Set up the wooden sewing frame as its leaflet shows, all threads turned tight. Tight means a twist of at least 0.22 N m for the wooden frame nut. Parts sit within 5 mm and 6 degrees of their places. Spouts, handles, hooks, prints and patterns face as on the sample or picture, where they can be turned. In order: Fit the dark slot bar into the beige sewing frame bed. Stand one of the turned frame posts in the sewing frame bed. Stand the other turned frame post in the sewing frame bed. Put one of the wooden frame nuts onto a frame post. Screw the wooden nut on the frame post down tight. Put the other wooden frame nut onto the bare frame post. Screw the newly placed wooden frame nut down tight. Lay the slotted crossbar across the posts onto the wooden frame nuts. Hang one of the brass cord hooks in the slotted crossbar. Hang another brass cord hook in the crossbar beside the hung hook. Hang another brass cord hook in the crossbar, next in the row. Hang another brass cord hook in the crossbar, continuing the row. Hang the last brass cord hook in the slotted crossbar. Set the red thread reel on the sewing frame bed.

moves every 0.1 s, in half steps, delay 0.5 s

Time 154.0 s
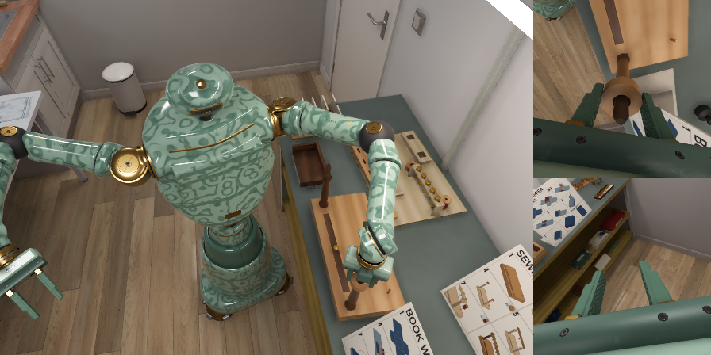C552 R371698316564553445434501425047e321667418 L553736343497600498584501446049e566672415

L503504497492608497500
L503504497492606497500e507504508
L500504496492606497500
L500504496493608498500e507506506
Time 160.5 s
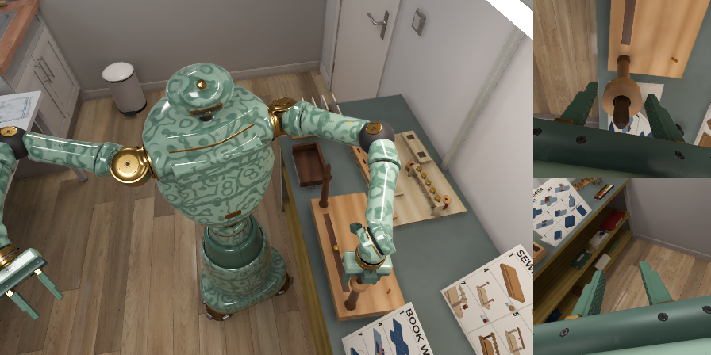C552 R371698316564553445434501425047e321667418 L553737343498600497600502499064e566672416

L500500500499564498490e501502502
L500502500497592497500
L500502500497600497500e503504501
L500504500496600495500
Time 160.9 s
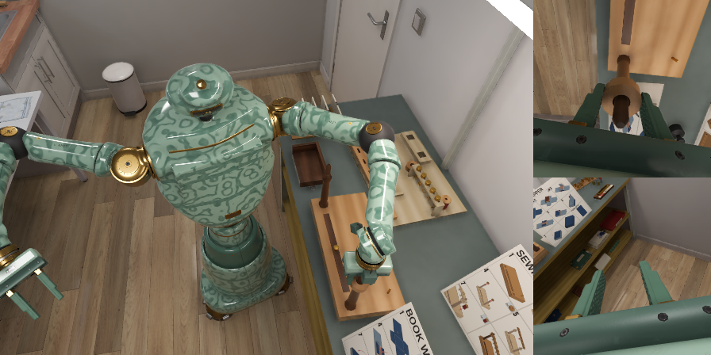C552 R371698316564553445434501425047e321667418 L553737343498600497600502498046e566672416

L500504500496600495500e503502503
L501504497494600496500
L501504497495600498500e503502503
L500504496495602498500
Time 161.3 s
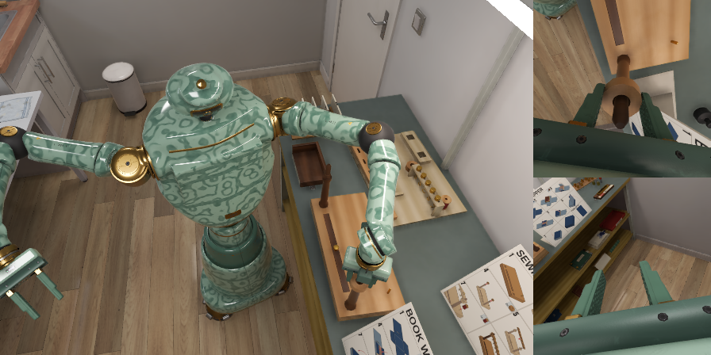C552 R370698316564553445434501425047e321667418 L553737343497600498581501441046e566672415

L500504496493602498500e508508510
L500504496491600499500
L500504496491600499500e511508511
L499504498491602499500
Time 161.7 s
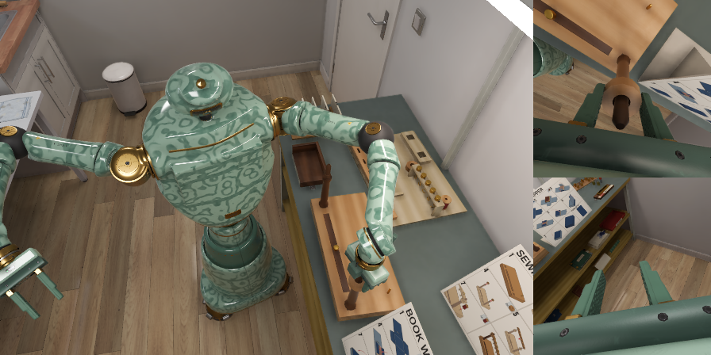C552 R371698317564553445434501425047e321667418 L553737344498600500518500402046e565672415

L499504498494602500500e507504508
L497504499494600502500
L497504499494600502500e508510505
L498504501496602501500
